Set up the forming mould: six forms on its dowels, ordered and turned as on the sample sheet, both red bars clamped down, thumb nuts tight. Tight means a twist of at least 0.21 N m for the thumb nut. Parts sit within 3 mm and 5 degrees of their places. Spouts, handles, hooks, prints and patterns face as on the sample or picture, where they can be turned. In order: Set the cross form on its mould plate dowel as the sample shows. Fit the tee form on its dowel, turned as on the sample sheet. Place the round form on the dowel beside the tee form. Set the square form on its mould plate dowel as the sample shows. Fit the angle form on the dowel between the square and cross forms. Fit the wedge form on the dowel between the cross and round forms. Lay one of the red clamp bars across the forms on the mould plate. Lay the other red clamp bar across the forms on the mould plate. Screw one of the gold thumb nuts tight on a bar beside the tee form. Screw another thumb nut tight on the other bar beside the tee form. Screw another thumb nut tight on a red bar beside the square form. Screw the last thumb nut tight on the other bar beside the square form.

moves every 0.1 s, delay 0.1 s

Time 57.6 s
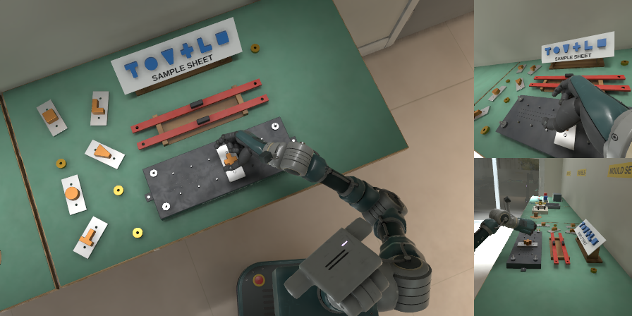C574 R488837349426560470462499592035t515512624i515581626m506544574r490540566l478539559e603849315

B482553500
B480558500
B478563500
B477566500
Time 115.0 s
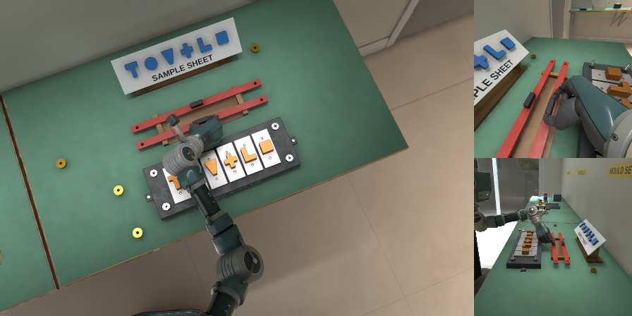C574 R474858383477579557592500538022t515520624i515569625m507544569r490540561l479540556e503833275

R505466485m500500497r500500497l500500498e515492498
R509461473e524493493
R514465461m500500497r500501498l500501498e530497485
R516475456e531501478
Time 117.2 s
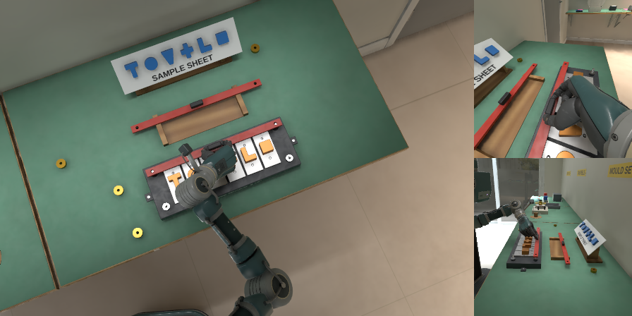C574 R484849361476579557592500539022t515520624i514569625m507545563r490542556l478542551e521835261

R499504498
R499504499
R499504499
R499504499
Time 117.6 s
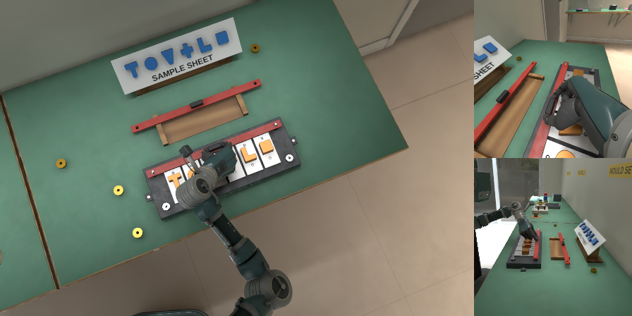C574 R484852361476579556592500539022t515520624i514569625m507545563r490542556l478542551e521836260

R499504499
hold
hold
Rt501513497i502487497r500501500
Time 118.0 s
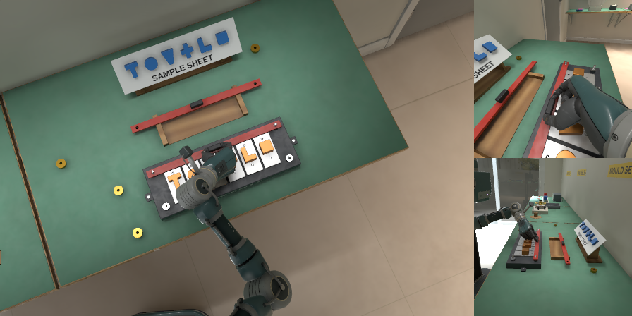C574 R484853361476579557592500539023t515519624i515570625m507545563r490543556l478542551e521836259

Rt500505499i500496499
R499500499t500499500i500501500r500499500
R499498500t500499500i500501500r500499500
R498488503t500498500i500502500
R495477509502500501500t500498500i500502500
R487472525505501502500t500495500i500506500m500499502r500500501l500499501e486491522
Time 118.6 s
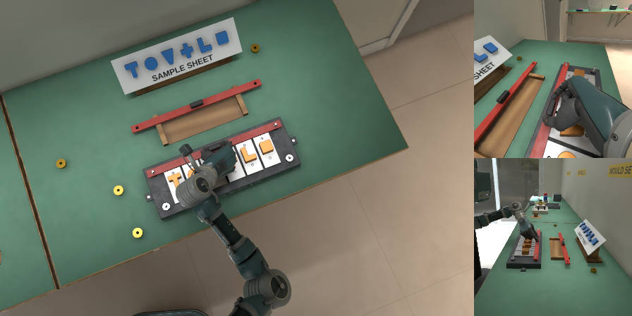C574 R484849363476578557592500539027t515517624i515572625m507545563r490542556l478542551e519835262

R480477541507501503500t500491500i500511500m500499506r500498503l500498504e475490530
R476485554509500503500t500493500i500510500m500498507r500499506l500499503e466491533
R475495557510500504500m500499507l501499505e462493530
R478507550509500504500t500499500m499500505r500500503l501499504e464495524
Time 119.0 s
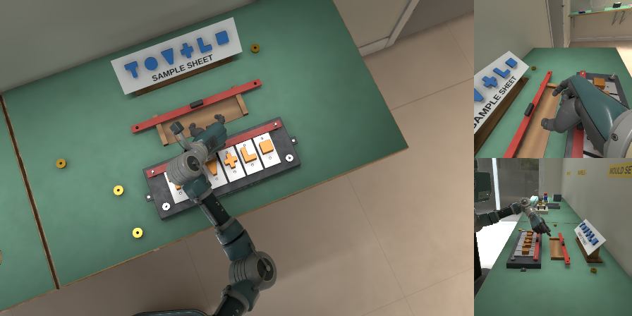C574 R476842380473572564592500539038t515509624i514583625m507543569r490540561l478540555e511832271

R482515540508500503500m499501504r500500502l501499504e468497518
R489520524r500500502l500500502e478501509
R494520511r500500502e487503503
R498513502501501500500r500500502l500500501e495503500
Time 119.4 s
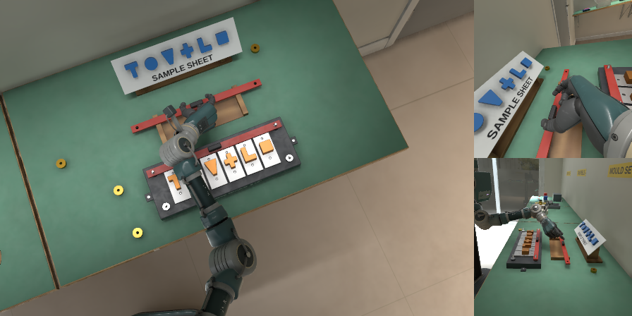C574 R469849395470565570592500539040t515509624i514584625m506544574r490540564l479539559e497831279

hold
hold
hold
R500504500t500505500i500495500
R500509501
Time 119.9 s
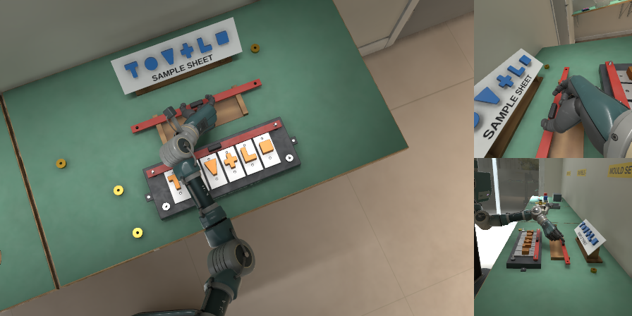C574 R469851396471565571592500538040t515509624i514584625m506544574r490540566l479539560e497832278

R499513501i500495500
R498513500t500504500i500495500
R499512499i500495500
R499509498t500504500i500495500
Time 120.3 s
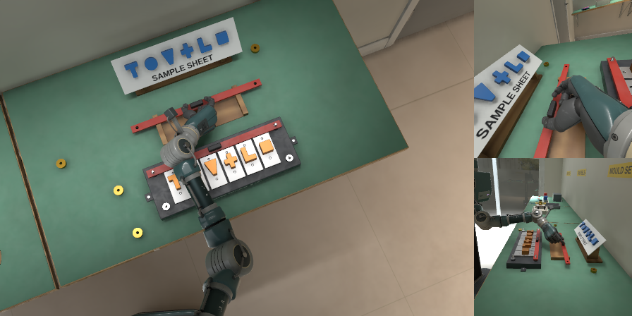C574 R469856396471565570592500538030t515515624i515577625m506544574r490540566l479539560e495833278

R500505498t500504500i500495500
Rt500504500i500495500
Rt500504500i500498500
Rt500504500i500501500
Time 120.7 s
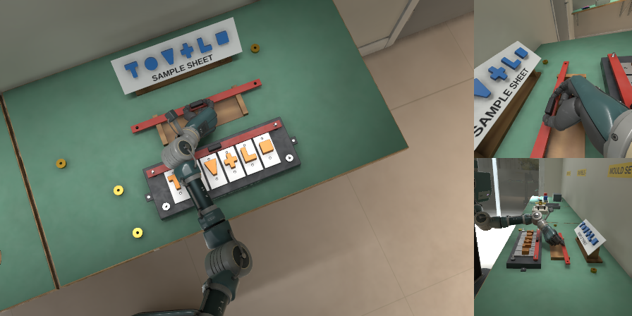C574 R469858396471565571592500538024t515519624i515573626m506544574r490540566l479539560e495834277

Rt500502500i500497500
Rt501508498i501489498m500500499r500500499l500500498
Rt501514497i502483496m500500497r500500497l501500497
Rt501517496i502482495
R499497499t501517496m500500497r500500497l501501497
R500487495i502483496m500500497r500500497
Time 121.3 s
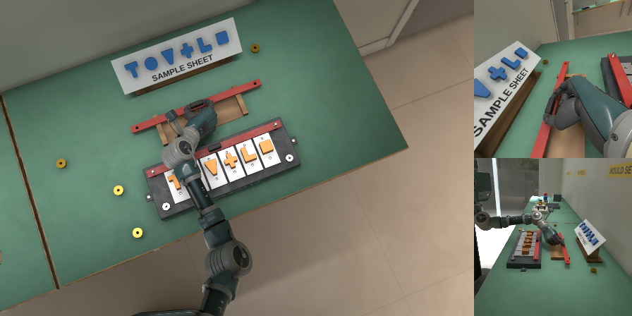C574 R469858396471565570592500538021t515521624i515571625m506544571r490540563l479539557e495834278

R503476489m500500497l500500498
R511469472m500500497r500500497l500500498e527501487
R517470456e539505477
R522475444m501500497r500501497l500501498e545507468
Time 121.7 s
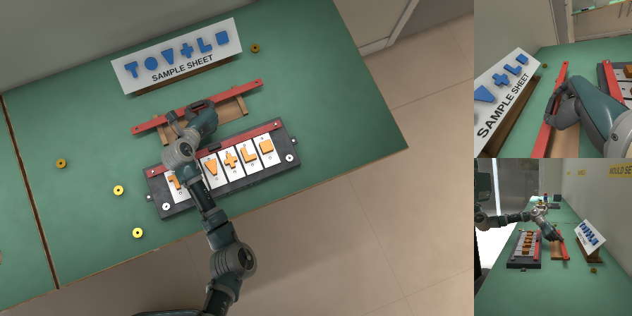C574 R472849389471565571592500538021t514522624i515571625m506544567r490540559l479540554e505835273

R522480439e545506463
R523484437m500500497l500501498e545503459
R523487437m500501498r499501499e544499457
R524492437e544494454
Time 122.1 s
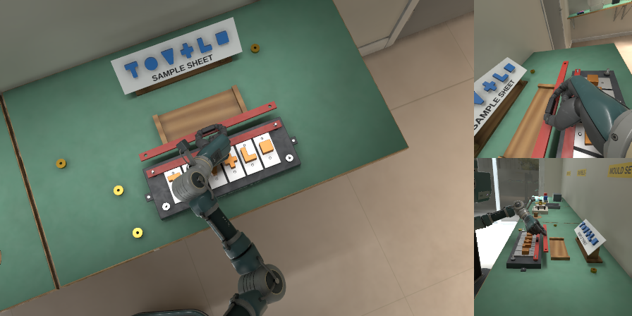C574 R481842368471564571592500538021t514522624i515571625m507544564r490541557l479541552e519836261

R523496438e543489451
R521502444t503517497r500501499l500501499e538486452
R517507454501500500500e531485457
R510513470e520489469
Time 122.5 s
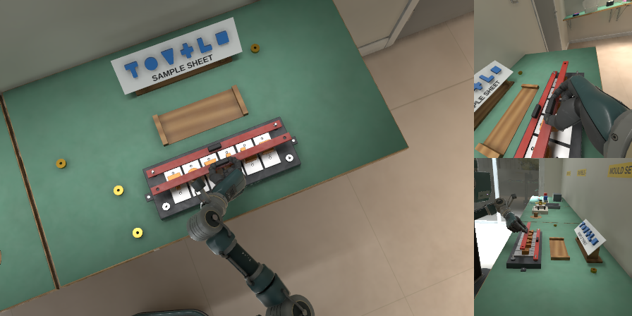C574 R491840343471564571592500538021t514522624i515571625m507545563r490542556l478541551e536833242

R504516484
R501511494
hold
R500499499
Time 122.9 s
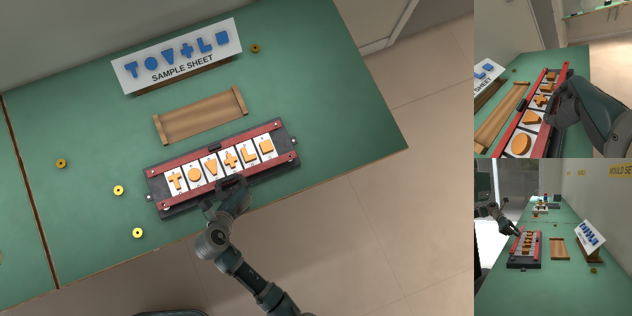C574 R494846335470564571592500538021t515522624i515571625m507545563r490542556l478542550e541830233

hold
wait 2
R499500499
R499502501500499500500
R499504501
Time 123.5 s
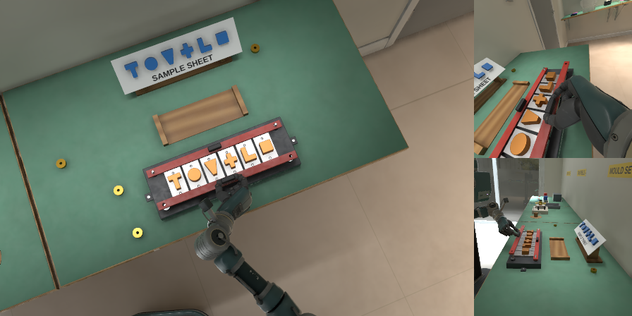C574 R494846335470564571592500538021t515522624i515571625m507545563r490542556l478542550e541830233

R499504500
R499504499
R499504499
R499504499
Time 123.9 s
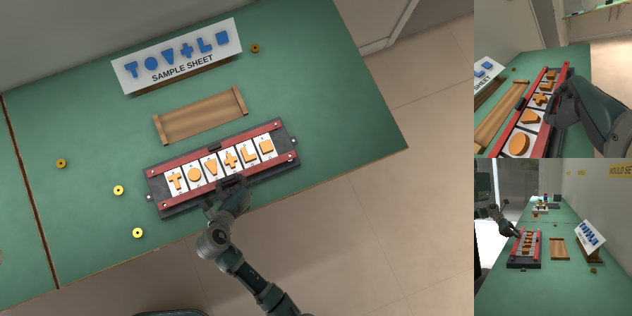C574 R494848336470564571592500539021t515522624i515571625m507545563r490542556l478542550e541831233

R499504499
R499504499
R499504499
R499504499
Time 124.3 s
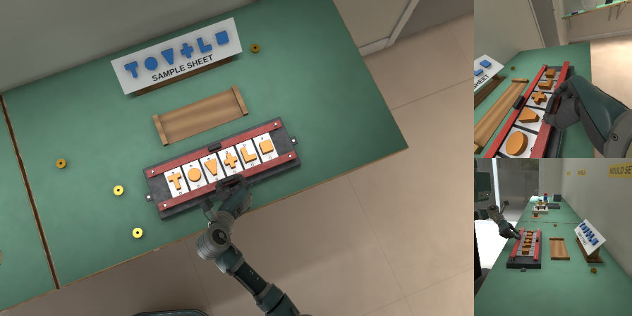C574 R494851336470564570592501539021t515522624i515571625m507545563r490542556l478542550e540832232

R499504499
R499504499
R499504499
R499504499
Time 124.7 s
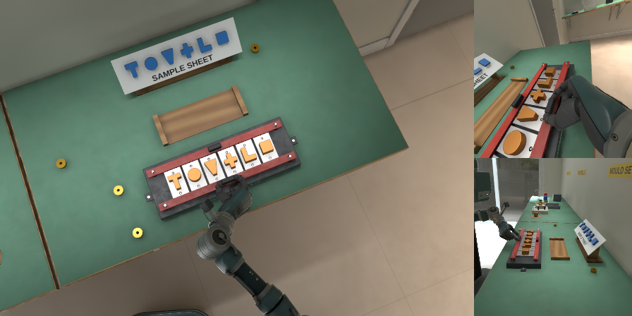C574 R494853336470564571592501539021t515522624i515571625m507545563r490542556l478542550e540833231

R499504499
R499504499
R499499499500500500500t500517496r500501500
hold
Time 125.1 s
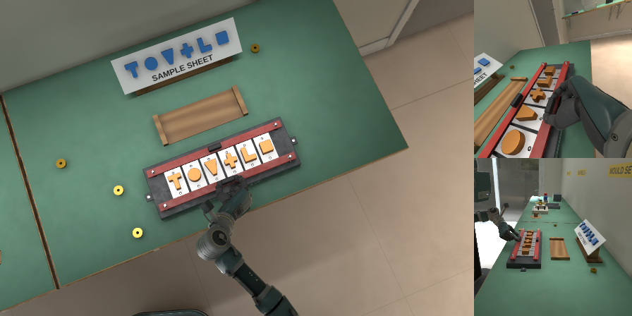C574 R494853336470564571592500539021t516522624i515571625m507545563r490542556l478542550e540833231

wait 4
Rt500516496i502484496
Rt500508499i501492499
R499499499t500499500i500500501
R499498499i500501500
R498496499t500498500i500501500
R493488500500498500500t500498500i500502499
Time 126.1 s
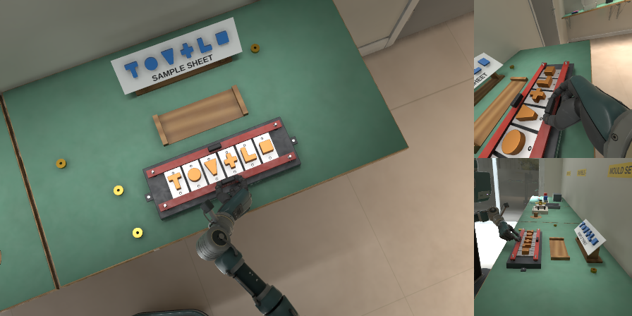C574 R494853336470564571592500539024t515520625i515573626m507545563r490543556l478542550e540833231

R483481502499494499500t500497500i500503500
R465481505498487499500t500495500i500505500m500499505r500500503l500499501
R448486507498481498500m500500506r500500504l501498505e490502523
R439490509498478498500i500502500m500500506r500499504l500498504e486504528
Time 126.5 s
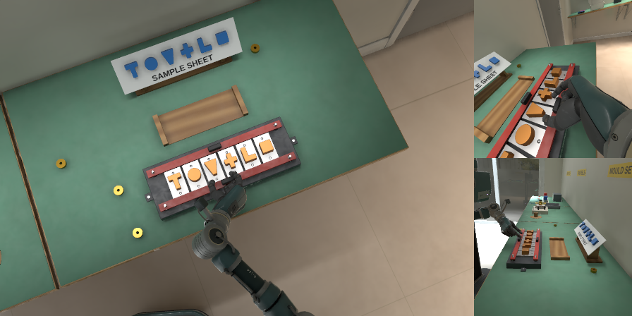C574 R484847337462565565587501550030t515516625i515578626m507544566r490543558l478541551e537833238

R436493510497476498500m500500506r500498506l501499506e482505530
R434496511497476498500r500497504e478506531
R434497510498476498500m499500503r500498503l501499504e476504532
R433498510498475497500r500500502l500500502e475503533
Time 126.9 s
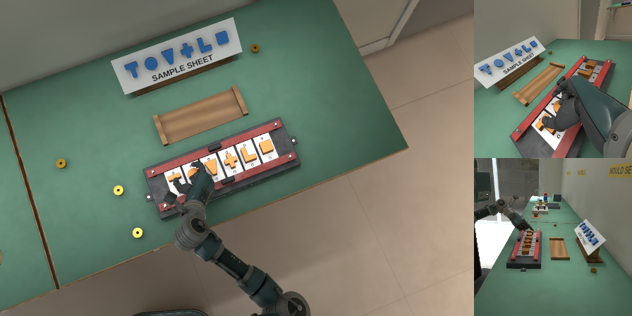C574 R461845340447569550569500573032t515514625i515579626m507544572r490541563l479540557e530835248

R434499510498475497500m500500501r500500502l500500501e473501533
R433500511499476497500e470498534
R433502511499476497500e468496534
R433503511499476497500e465493534
